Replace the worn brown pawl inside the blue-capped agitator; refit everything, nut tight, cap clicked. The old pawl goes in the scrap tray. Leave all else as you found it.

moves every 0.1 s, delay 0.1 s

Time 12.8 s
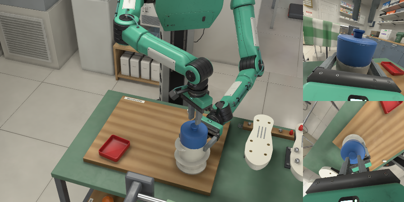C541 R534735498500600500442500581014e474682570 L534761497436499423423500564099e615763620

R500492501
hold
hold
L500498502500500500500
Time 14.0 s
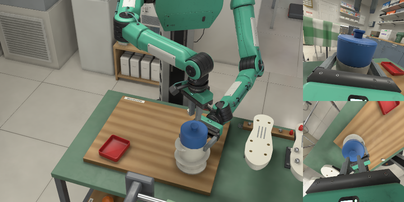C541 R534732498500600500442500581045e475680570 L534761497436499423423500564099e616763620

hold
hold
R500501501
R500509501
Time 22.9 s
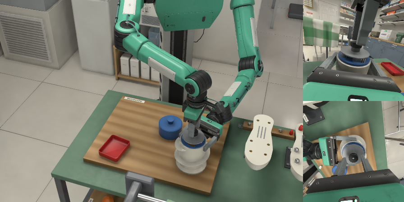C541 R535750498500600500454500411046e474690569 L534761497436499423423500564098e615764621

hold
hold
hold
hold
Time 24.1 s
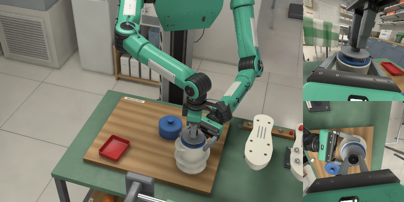C541 R535751498500600500498500400031e475691569 L534761497436499423423500564098e615764621

R500499501499442500500
R500499501499442500500
R500499501499441500500
R500499501499442500500
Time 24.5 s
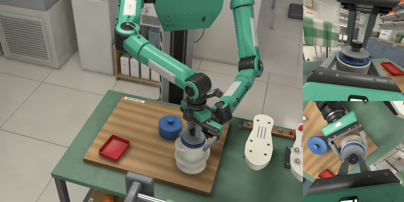C541 R535751498500600501575500434031e475691569 L534761497436499423423500564098e615764621

R500499501499442500500
R500499501499442499500
R500499502499442499500
R500499502499442499500
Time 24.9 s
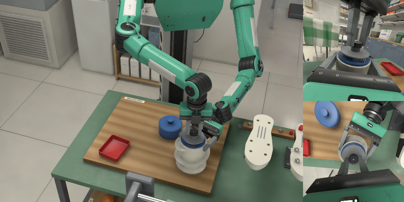C541 R535751498500600500600500504031e475691569 L534761497436499423423500564098e615764621

R500499501500442500500
R500499501500442500500
R499499502500442500500
R499499501499442500500
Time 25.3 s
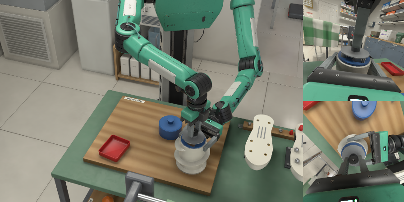C541 R535751498500600500553500585031e475691569 L534761497436499423423500564098e615764621

R499499501499441500500
R499499501500441500500
R499499501499442500500
R499499501499442500500
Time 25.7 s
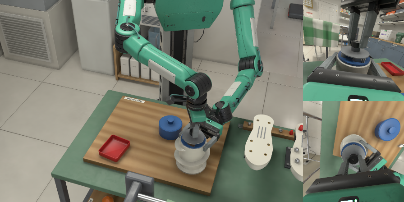C541 R535751498500600500468500595031e475692570 L534761497436499423423500564098e615764621

R500499501499442500500
R500499501499442500500
R500499501499442500500
R500499501499442500500
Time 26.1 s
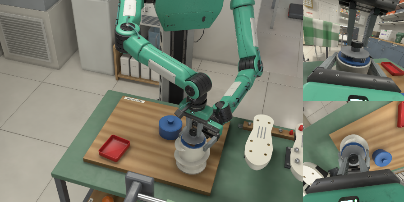C541 R535751498500600501407499537031e475692569 L534761497436499423423500564098e615764621

R500499501499442499500
R500499501499442499500
R500499501499455500500
R500499501499478499500
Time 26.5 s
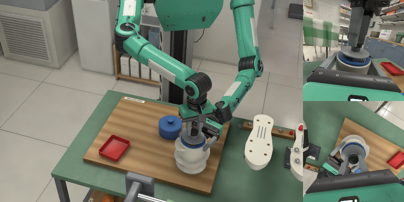C541 R535751498500600500409500460031e475692570 L534761497436499423423500564098e615764621

hold
hold
R500499501500500500512
hold
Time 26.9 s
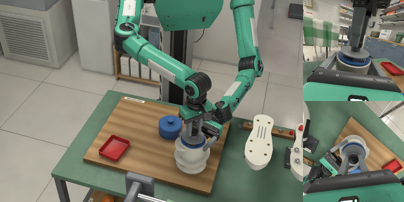C541 R535751498500600500411500455031e474692570 L534761497436499423423500564098e615764621

hold
hold
R500499501500504500500
R500499501500525500500
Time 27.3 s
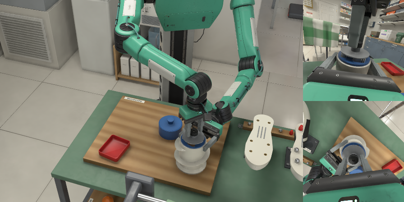C541 R535751498500600500410500457043e475692569 L534761497436499423423500564098e615764621

R500499502500546499500
R500499502500556499500e504498499
R499499501501558500500
R500499501501559500500
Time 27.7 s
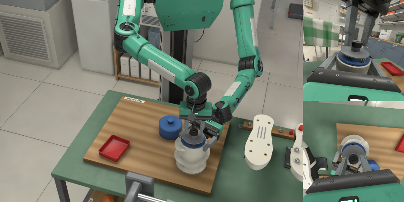C541 R534751498500600500405500532043e475691569 L534761497436499423423500564098e614764621

R500499502500558500500
R500499501500558500500
R500499501500559500500
R500499502500558500500
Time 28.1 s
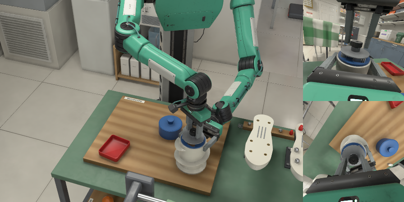C541 R535751498500600500453500588043e475691569 L534761497436499423423500564098e614764621

R500499502500558500500
R500499501500558499500
R500499501500558499500
R499499501500559500500
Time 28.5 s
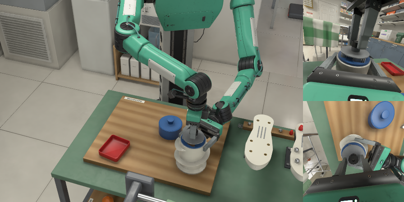C541 R535751498500600500547500588043e474691569 L534761497436499423423500564098e614764621

R500499501501559500500
R500499501501559500500
R500499502500558500500
R500499502500558500500
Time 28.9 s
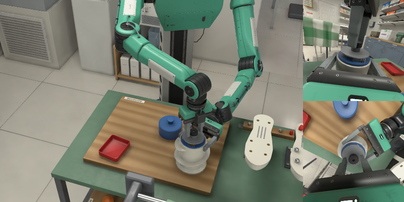C541 R535751498500600500598500520043e475691569 L534761497436499423423500564098e614764621

R500499501500558500500
R500499501500558500500
R500499501500558500500
R499499501501558500500
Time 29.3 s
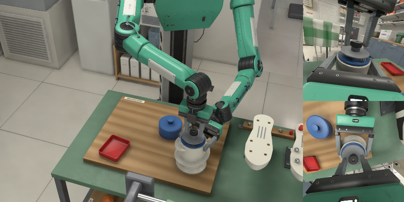C541 R535751498500600500584500446043e475691570 L534761497436499423423500564098e614764621

R499499502501558500500
R500499502500558500500
R500498501500554500500
R500499501500534500500
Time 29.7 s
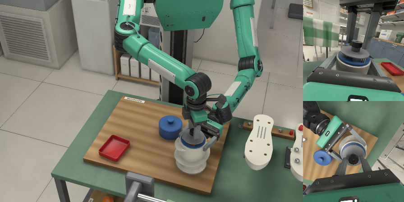C541 R534751498500600500505500400043e475691570 L534761497436499423423500564098e614764621

R500499502500513500500
hold
hold
R500499501500500500460
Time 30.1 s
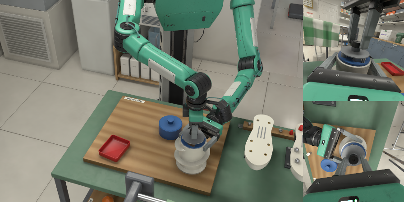C541 R535751498500600500493500400043e474691569 L534761497436499423423500564098e614764621

R500499501500500500460
R500499501500500500466
hold
R500499501500496500500
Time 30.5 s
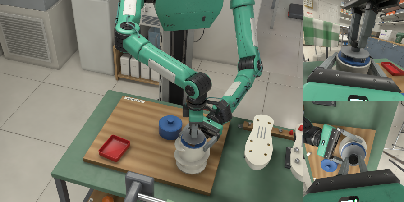C541 R535751498500600500493500400029e475691569 L534761497436499423423500564098e614764621

R500499501500475500500
R500499501500454500500
R500499501500444500500
R500499501499442500500
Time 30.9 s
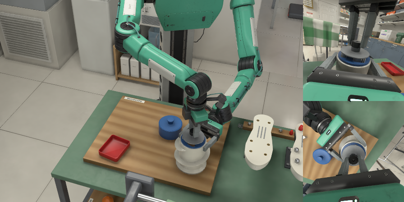C541 R535751498500600500548500413029e475691570 L534761497436499423423500564098e614764621

R500499501499442500500
R500499501499441500500
R500499501499441500500
R500499501499441500500
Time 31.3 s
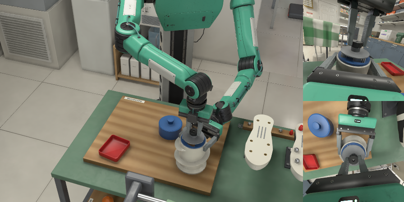C541 R535751498500600500598500481029e475691569 L534761497436499423423500564098e614764621

R500499501499441500500
R500499501499441499500
R500499501499442499500
R500499501499442499500
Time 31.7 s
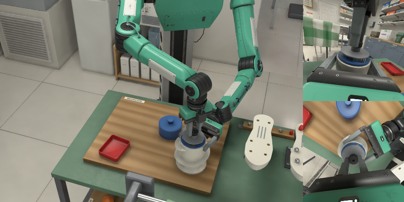C541 R535751498499600500578500563029e475691569 L534761497436499423423500564098e614764621

R500499501499441499500
R500499501499441499500
R500499501499441499500
R500499501499442499500
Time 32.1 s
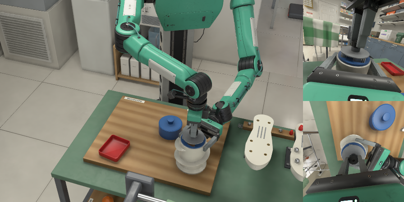C541 R535751498500600500500500600029e475691569 L534761497436499423423500564098e614764621

R500499501499442500500
R500499501499442500500
R500499501499442500500
R500499501499441500500
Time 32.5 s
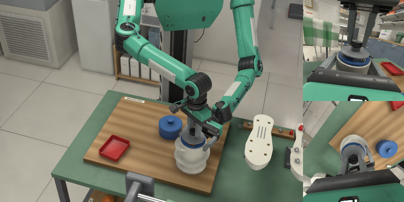C541 R535751498500600500424500565029e475691569 L534761497436499423423500564098e614764621

R500499501499441500500
R500499501499441499500
R500499501499442499500
R500499501499446499500
